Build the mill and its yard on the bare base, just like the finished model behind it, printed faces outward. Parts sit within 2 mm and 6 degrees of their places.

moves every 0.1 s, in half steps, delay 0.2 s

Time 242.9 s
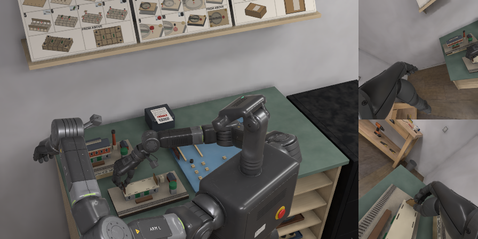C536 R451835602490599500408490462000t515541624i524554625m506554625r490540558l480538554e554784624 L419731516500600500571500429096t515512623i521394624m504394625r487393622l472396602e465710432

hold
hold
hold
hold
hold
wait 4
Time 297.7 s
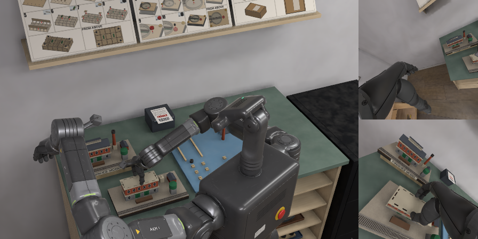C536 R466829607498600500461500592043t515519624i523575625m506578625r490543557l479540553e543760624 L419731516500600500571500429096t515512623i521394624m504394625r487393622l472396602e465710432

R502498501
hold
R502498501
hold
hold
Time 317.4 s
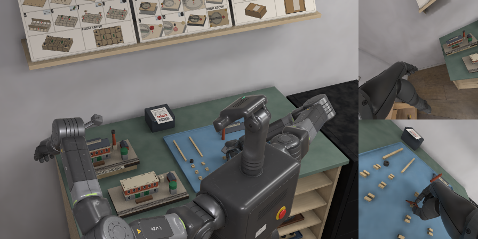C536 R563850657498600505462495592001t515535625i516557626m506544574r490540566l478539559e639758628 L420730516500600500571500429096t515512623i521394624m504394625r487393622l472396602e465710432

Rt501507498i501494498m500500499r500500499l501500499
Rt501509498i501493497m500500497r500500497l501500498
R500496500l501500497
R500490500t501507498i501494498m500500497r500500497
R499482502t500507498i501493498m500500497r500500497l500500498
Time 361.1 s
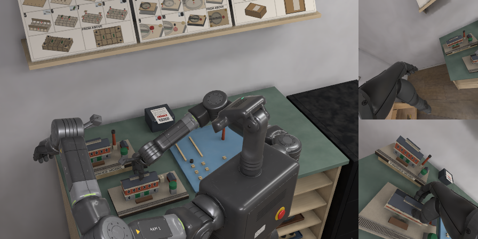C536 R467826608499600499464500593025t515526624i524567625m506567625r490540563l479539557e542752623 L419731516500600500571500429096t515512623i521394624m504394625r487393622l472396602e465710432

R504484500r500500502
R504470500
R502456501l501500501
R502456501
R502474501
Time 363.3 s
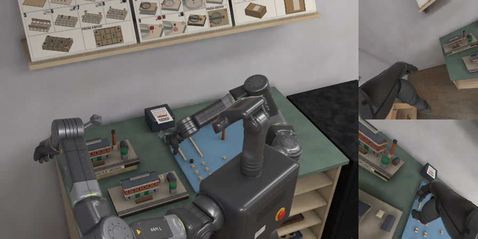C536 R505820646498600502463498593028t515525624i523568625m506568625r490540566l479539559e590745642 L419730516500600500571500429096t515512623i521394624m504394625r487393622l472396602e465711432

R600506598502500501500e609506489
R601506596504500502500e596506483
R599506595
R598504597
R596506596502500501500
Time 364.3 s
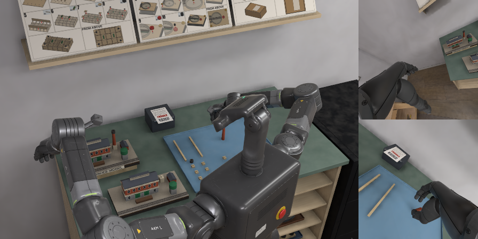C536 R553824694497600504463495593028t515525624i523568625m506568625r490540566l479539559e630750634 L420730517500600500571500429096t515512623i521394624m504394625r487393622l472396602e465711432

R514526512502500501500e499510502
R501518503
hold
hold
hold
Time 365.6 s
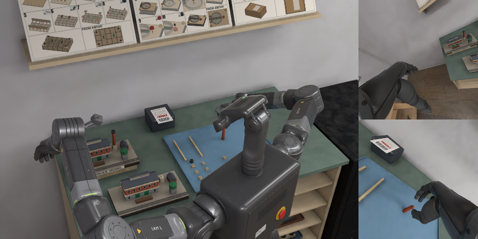C536 R558830699498600506463494593028t515525624i523568625m506568625r490540566l479539559e629752634 L419730517500600500571500429096t515512623i521394624m504394625r487393622l472396602e465711432

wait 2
R502518501
R504536502
R502544501
R500538500
R500530500
R500520500
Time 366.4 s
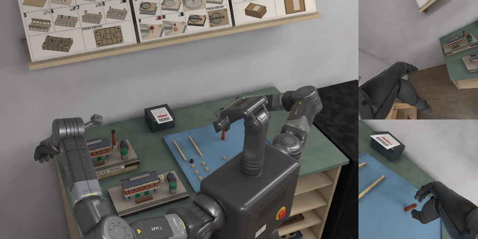C536 R559837700498600506463494593028t515525624i523568625m506568625r490540566l479539559e627754635 L419730517500600500571500429096t515512623i521394624m504394625r487393622l472396602e465711432

R500510500
hold
hold
hold
Rt500504500i500496500m500495500
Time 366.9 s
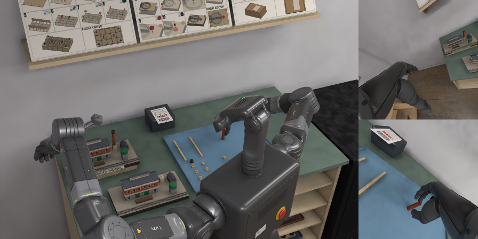C536 R559841700498600506463494593028t515525624i523568625m506568625r490540566l479539559e626755636 L419730517500600500571500429096t515512623i521394624m504394625r487393622l472396602e465711432

hold
Rt500504500i500496500m500495499
Rt500503500i500496500m500495499
Rt500503500i500496500m500495500
Rt500503500i500496500
Rt500503500i500496500m500496500
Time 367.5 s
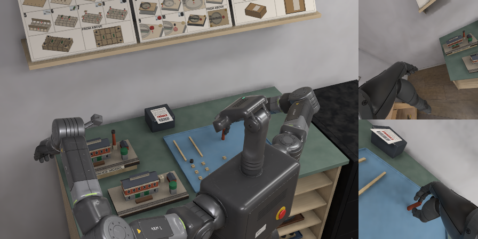C536 R559841700498600506463494593016t515530624i523562625m506560625r490540566l479539559e626755636 L419730517500600500571500429096t515512623i521394624m504394625r487393622l472396602e465711432

Rt500503500i500496500m500495500
Rt500503500i500496500m500495500
Rt500504500i500495500m500495500
R501496498t500499500i500495500m500501500
R501490498t500501500i500499500m500499500
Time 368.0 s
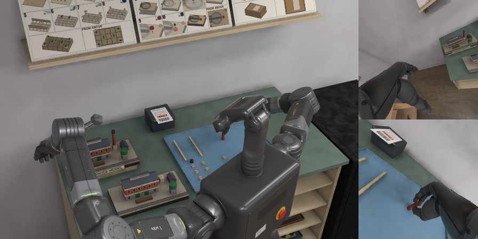C536 R559841700498600506463494593007t515534624i524557625m506554626r490540566l479539559e626755636 L419730517500600500571500429096t515512623i521394624m504394625r487393622l472396602e465711432

R500484500t501506498i500499499m500497498r500500498l500501499
R500476500m500497499r500500497l500500498
R500470500m500497499l500500497
R501466498t500504499i499497499r500500497l500500497
R498472499
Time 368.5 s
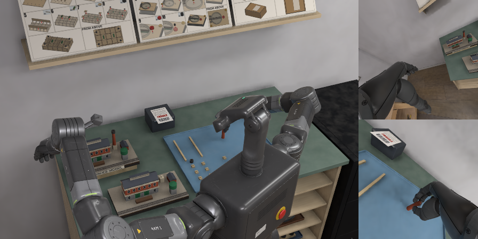C536 R559836700498600506463494593005t516535624i524557625m506554625r490540564l479539558e628754635 L419730517500600500571500429096t515512623i521394624m504394625r487393622l472396602e465711432

Rr500501498l500501499
hold
hold
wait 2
R501498498t500505499r500500499l501499500
hold
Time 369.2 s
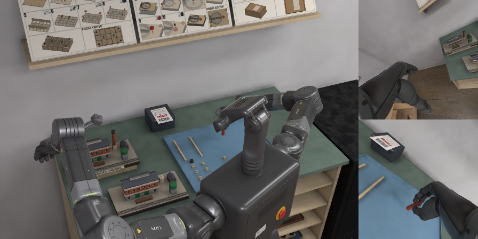C536 R559833700498600506463494593005t515534624i524556625m506553625r490541561l479539556e629753634 L419730517500600500571500429096t515512623i521394624m504394625r487393622l472396602e465711432

hold
hold
hold
Rl501499499
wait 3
R489496489
R478494476
R461492458
R450490444e485494509
R431486426e472492510
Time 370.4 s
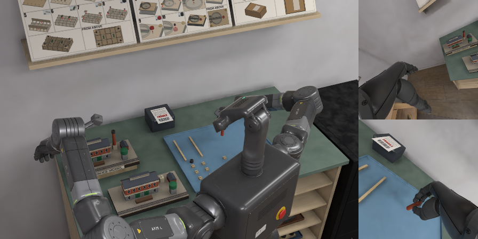C536 R556833697498600506463494593005t515535624i524556625m506553625r490541561l480538555e628753635 L420730517500600500571500429096t515512623i521394624m504394625r487393622l472396602e465711432

R416484411e459490515
R409484401
R407484401
R407484401e424494521
R408484399e407492520
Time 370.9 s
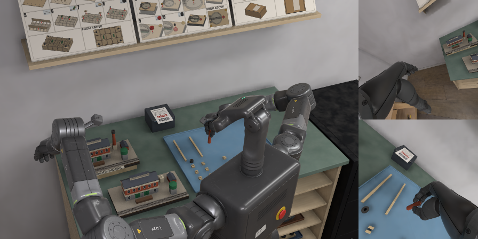C536 R537829676497600506463493593005t515535624i524556625m506553625r490541561l480538555e618752639 L419730516500600500571500429096t515512623i521394624m504394625r487393622l472396602e465711432

R407482401499500497500e404492517
R407482401e396498511
R408484399e384498504
R411482400e383494495
R411482402e382498488
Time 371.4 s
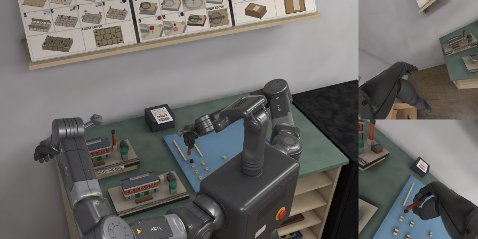C536 R513825651498600506463494593005t515535624i524556625m506553625r490541561l480538555e593750642 L419731517500600500571500429096t515512623i521394624m504394625r487393622l472396602e465711432

R418490410e390504478
R428490423e403504477
R444500436500502500500e421508476
R463506459e443506481
R480526474e466516488
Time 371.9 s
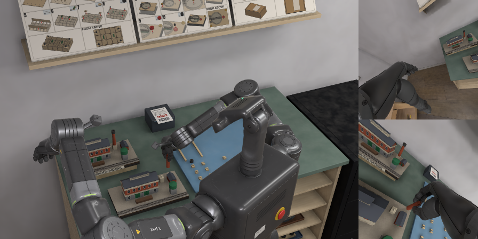C536 R492823628499600506463494593005t515535624i524556625m506553625r490541561l480538555e567750637 L419731516501600500571500429096t515512623i521394624m504394625r487393622l472396602e465710432

R493522491
R500518496
R502508501
hold
hold
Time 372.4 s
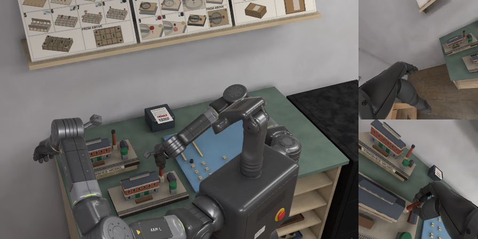C536 R488827623499600506464494593005t515535624i524556625m506553625r490541560l480538555e562754635 L419730516500600500571500429096t515512623i521394624m504394625r487393622l472396602e465711432

hold
hold
hold
R506498502
hold
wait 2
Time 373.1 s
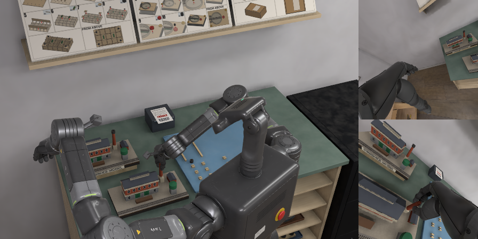C536 R488828623499600506464494593005t515535624i524556625m506553625r490541560l480538555e562754635 L419731516500600500571500429096t515512623i521394624m504394625r487393622l472396602e465711432

hold
R503498499
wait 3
R504500502
R505502504499500502500
R504504506
hold
R503502503
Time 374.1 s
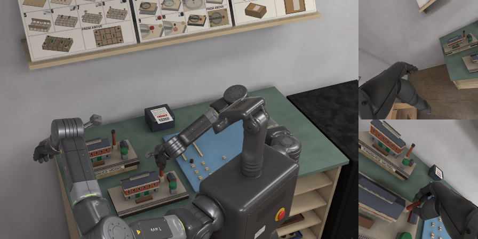C536 R488828624498600506464494593005t515535624i524556625m506553625r490541560l480538555e563754636 L419731516500600500571500429096t515512623i521394624m504394625r487393622l472396602e465711432

R504502502
R504502502
R502502501
R502502501
R503504499
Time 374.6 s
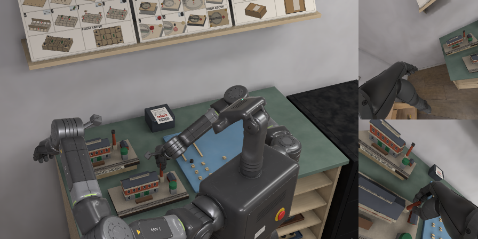C536 R488829624498600506464494593005t515535624i524556625m506553625r490541560l480538555e563755636 L419731516500600500571500429096t515512623i521394624m504394625r487393622l472396602e465711432

R503506499
R503506499
R502506501
hold
hold
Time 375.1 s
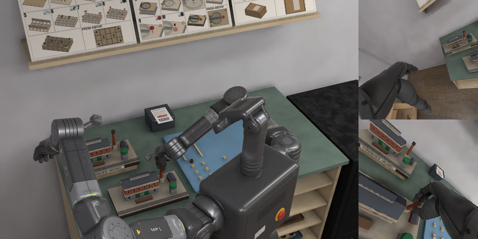C536 R488831624498600506464494593005t515535624i524556625m506553625r490541560l480538555e563756636 L419731516500600500571500429096t515512623i521394624m504394625r487393622l472396602e465711432

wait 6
Rt500504499
Rt500502500i500499500m500499500
Rt500499500i500501500m500501500
Rt500499500
Rt500498500i500502500m500502500
R502498501t500498500i500502500m500503500
Rt500496500i500504500m500505500
Rt500491500i500509500m500513500r500500502l500500501
Ri500510500m500513500r500499504l500500502
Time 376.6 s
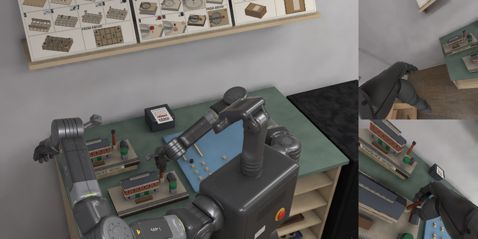C536 R488831624498600506464494593011t515532625i524559625m506556625r490541560l480538555e563756636 L419731516500600500571500429096t515512623i521394624m504394625r487393622l472396602e465711432

Rt500495500r500499504l500501504
hold
Rr500500502l500501503
hold
R502488501
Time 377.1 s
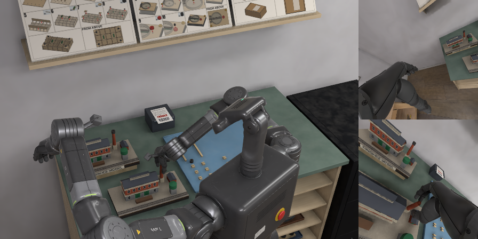C536 R488831624498600506464494593030t515524624i524569626m506569625r491540565l479539559e563756636 L419731516500600500571500429096t515512623i521394624m504394625r487393622l472396602e465711432

R502474501
R504452502
R507434503500504500500
R523438523500520500500e516464504
R545462547498540499500
R565500568496556498500
